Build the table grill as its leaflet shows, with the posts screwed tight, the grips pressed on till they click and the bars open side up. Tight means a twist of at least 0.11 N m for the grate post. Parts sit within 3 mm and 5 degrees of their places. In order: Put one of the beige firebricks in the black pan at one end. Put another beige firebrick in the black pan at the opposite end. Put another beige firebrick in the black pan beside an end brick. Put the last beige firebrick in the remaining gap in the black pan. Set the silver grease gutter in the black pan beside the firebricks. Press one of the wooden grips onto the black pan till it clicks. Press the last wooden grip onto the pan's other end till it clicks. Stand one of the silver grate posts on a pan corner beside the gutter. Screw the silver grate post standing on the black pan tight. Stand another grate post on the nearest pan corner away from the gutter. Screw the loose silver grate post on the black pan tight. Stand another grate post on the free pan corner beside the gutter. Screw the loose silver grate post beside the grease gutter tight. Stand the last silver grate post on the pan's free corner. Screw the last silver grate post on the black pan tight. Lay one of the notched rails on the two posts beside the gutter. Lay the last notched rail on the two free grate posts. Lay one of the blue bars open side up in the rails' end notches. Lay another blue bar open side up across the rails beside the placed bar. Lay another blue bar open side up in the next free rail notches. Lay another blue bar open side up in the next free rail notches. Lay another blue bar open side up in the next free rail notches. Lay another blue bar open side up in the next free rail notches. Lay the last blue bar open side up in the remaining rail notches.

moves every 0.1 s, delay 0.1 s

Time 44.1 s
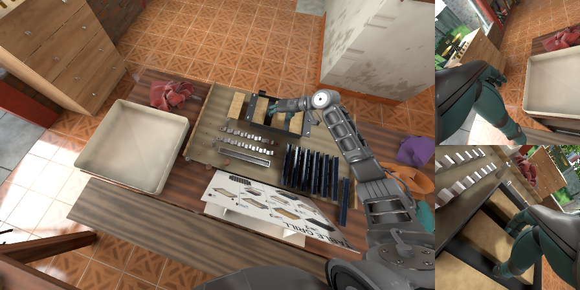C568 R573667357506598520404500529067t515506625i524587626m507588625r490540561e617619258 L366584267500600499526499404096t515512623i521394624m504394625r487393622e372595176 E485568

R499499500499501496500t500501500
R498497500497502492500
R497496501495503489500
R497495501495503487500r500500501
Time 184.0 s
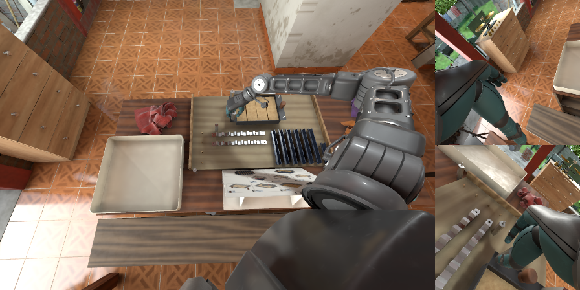C568 R519673360500600500401500486013t515527624i515566625m507544574r490540566e611584327 L373584185501600500577499436096t515512623i521394624m504394625r487393622e429595114 E450568

R507500517t499499500
R500500521
R492500521t499499500i499494499
R487500511i500491499
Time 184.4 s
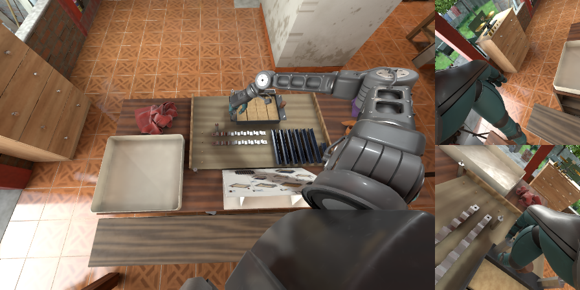C568 R521673366500600500401500485015t515528624i515573626m507544574r490540566e611586326 L373584185501600500577499436096t515512623i521394624m504394625r487393622e429595114 E450568

R483500498i500496500
R485500490i500500501
R492500484i500501500
R501500481
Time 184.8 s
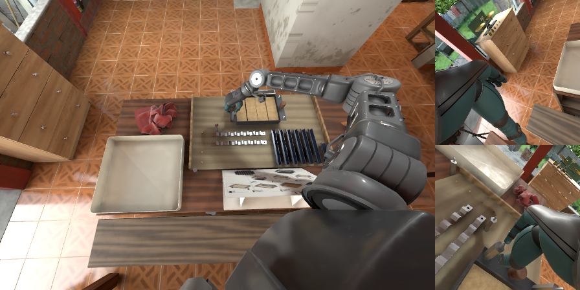C568 R515673366500600500401500486015t513525624i515566626m507544574r490540566e608591326 L373584185501600500577499436096t515512623i521394624m504394625r487393622e429595114 E450568

R510501482t505504500
R514501487t508507500i500501500e508471503
R515500500
R514499511t501501500
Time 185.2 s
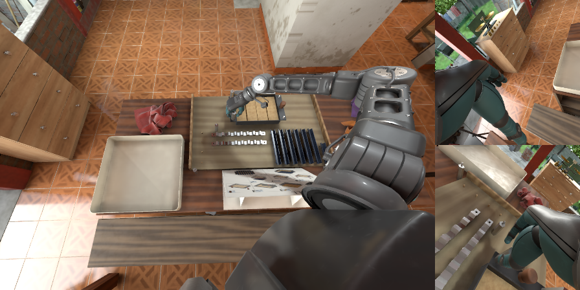C568 R519673360500600500401500486012t516528624i515566625m507544574r490540566e610581328 L373584185501600500577499436096t515512623i521394624m504394625r487393622e429595114 E450568

R508500517t499499500
R500500520
R493500516i499494499
R489500505i499491499
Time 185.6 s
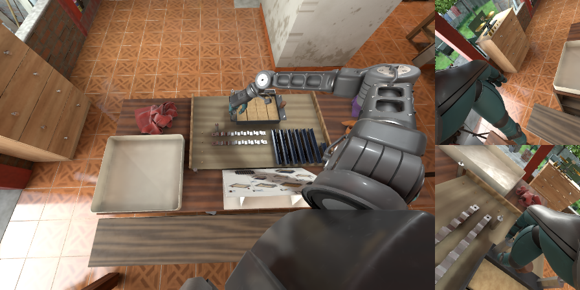C568 R521673367500600500401500485015t516527624i515571626m507544574r490540566e609587327 L373584185501600500577499436096t515512623i521394624m504394625r487393622e429595114 E450568

R491501499
R496500500i500499500
Ri500501500
Ri500502500
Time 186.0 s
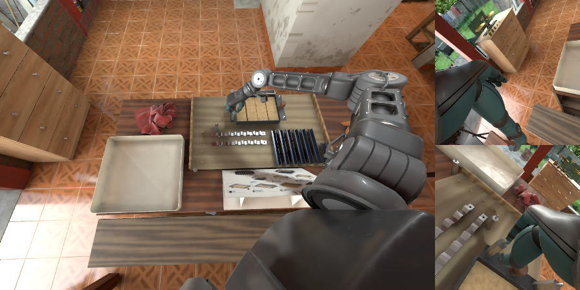C568 R518673367500600500401500486012t516527624i515564625m507544574r490540566e608589327 L373584185501600500577499436096t515512623i521394624m504394625r487393622e429595114 E450568

R498500499
R492500498
R488500495
R492500488
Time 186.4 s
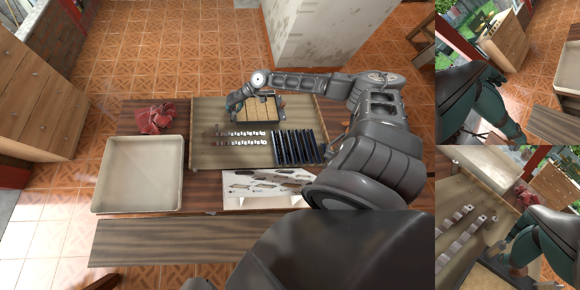C568 R516673366500600500401500486013t515527625i515566625m507544574r490540566e607591327 L373584185501600500577499436096t515512623i521394624m504394625r487393622e429595114 E450568

R501500483
R510501483t504506499
R514501487t506508499e507468504
R515500500e502475505
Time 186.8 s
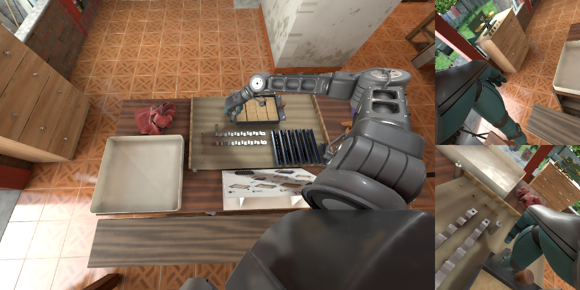C568 R518673360500600500401500486014t514526624i515566625m507544574r490540566e610581328 L373584185501600500577499436096t515512623i521394624m504394625r487393622e429595114 E450568

R514499511t501501500e501488502
R508499517t500499500
R501500521
R493500520t499499500i499493499
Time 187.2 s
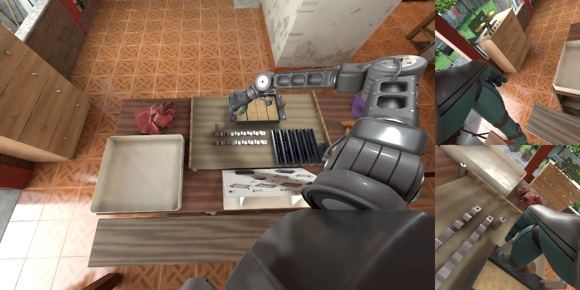C568 R521673364500600499401500485015t516528624i515573626m507544574r490540566e610583328 L373584185501600499577499436096t515512623i521394624m504394625r487393622e429595114 E450568

R486501511i500491498
R482501498i500496499
R484500489i501500500
R493499484i500501500
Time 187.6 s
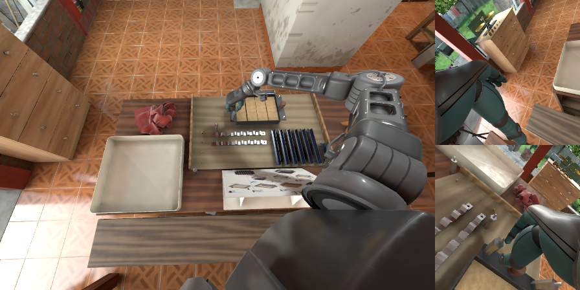C568 R516673368500600500401500485012t515528624i515565625m507544574r490540566e607590327 L373584185501600500577499436096t515512623i521394624m504394625r487393622e429595114 E450568

R501500482
R509501486t505503500
R512501493t509506500
R507500504t507507500i500501501
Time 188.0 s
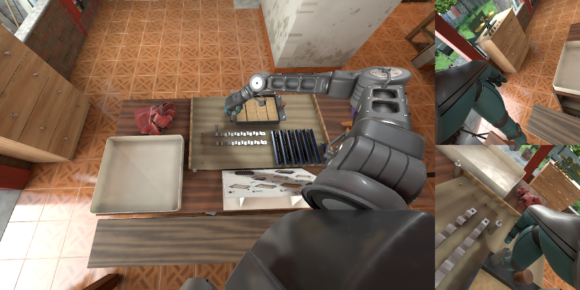C568 R516673362500600500401501485017t511523625i515566625m507544574r490540566e609585328 L373584185501600500577499436096t515512623i521394624m504394625r487393622e429595114 E450568

R502499510t501502500
R500500506t499499500
Rt498498500
hold
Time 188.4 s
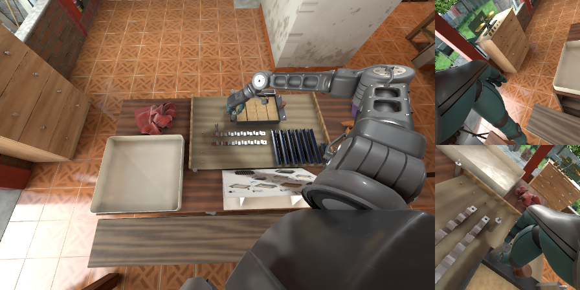C568 R518673364500600500401500486012t516528624i515567626m507544574r490540566e609585328 L373584185501600500577499436096t515512623i521394624m504394625r487393622e429595114 E450568

Rt499505500i500494500
hold
Rt500505500i501493500
Ri500498499
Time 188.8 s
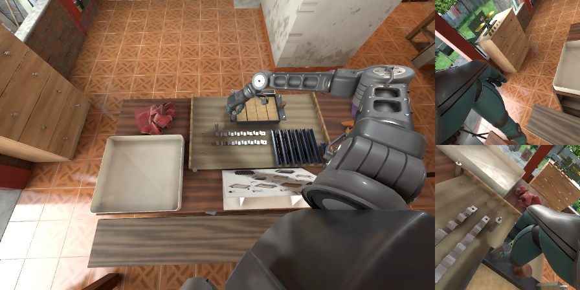C568 R518673364500600500401500486007t515531625i515563626m507544574r490540566e609585328 L373584185501600500577499436096t515512623i521394624m504394625r487393622e429595114 E450568

Rt501514495i502483494m499499499r500500499
Rt503528489i505471487m500500497r500500497
R500500501t505536482i508463480
Rm500500497r500500497
Rm500500497r500500497
